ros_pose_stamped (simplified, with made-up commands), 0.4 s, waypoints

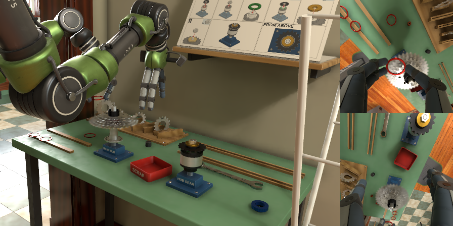R 584 12 200, 0 0 -100, -79 -61 0, 126, tips 0 -75 146, 12 74 147, -12 74 147. L 500 209 173, 5 0 -100, 92 -40 4, 36, tips 0 27 145, 12 -26 146, -12 -26 147. Base. Camera 50 -757 435, 58 76 -28, 80 -60 5
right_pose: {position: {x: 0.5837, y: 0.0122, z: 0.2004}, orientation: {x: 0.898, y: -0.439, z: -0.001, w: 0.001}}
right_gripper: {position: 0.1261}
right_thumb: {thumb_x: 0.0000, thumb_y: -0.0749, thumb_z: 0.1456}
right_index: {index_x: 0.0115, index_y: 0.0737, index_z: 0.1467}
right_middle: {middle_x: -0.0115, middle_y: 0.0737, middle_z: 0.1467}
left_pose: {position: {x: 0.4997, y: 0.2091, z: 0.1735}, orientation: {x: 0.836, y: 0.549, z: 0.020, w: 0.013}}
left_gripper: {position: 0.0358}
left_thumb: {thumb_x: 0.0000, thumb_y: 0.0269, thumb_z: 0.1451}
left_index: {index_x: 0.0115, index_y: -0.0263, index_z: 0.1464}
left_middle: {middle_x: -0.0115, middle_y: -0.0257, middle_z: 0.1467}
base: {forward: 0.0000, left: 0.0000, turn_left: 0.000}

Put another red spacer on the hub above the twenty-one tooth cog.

right_pose: {position: {x: 0.5838, y: 0.0121, z: 0.2003}, orientation: {x: 0.898, y: -0.439, z: -0.001, w: 0.001}}
right_index: {index_x: 0.0115, index_y: 0.0736, index_z: 0.1468}
right_middle: {middle_x: -0.0115, middle_y: 0.0736, middle_z: 0.1468}
left_pose: {position: {x: 0.5204, y: 0.1445, z: 0.1740}, orientation: {x: 0.873, y: 0.488, z: 0.001, w: 0.003}}
left_gripper: {position: 0.0207}
left_thumb: {thumb_x: 0.0000, thumb_y: 0.0200, thumb_z: 0.1435}
left_index: {index_x: 0.0115, index_y: -0.0215, index_z: 0.1454}
left_middle: {middle_x: -0.0115, middle_y: -0.0205, middle_z: 0.1456}
base: {forward: 0.0001, left: 0.0001, turn_left: 0.000}
